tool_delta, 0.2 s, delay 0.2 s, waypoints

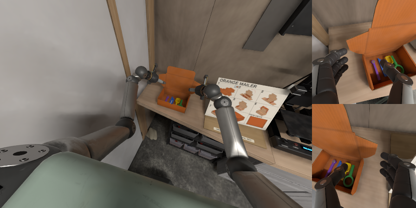R 301 520 567, 7 66 75, 100 0 -9, 81, tips 0 -50 145, 23 48 147, 0 48 147, -23 48 147. L 26 518 682, 50 67 56, 75 -1 -66, 80, tips 0 50 145, 23 -49 147, 0 -48 147, -23 -48 147. Base. Camera 717, 0 77 64, 100 0 0

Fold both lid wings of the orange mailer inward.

R534515539501510501498t500502500i500500499m500500499r500500499 L519488522501500500496t500498500i500500500m500500500r500501500 B500500500
